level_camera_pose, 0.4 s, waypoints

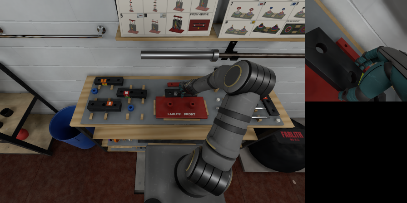R 182 701 520, 0 100 1, -2 -1 100, 49, tips 13 7 105, 18 67 105, 4 69 105. Base. Head 0 57. Camera 787, 0 84 54, 100 0 0
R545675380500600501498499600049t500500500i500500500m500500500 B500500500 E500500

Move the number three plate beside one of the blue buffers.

R508674359500600501499499600034t504543487i499471492m500484496 E499500
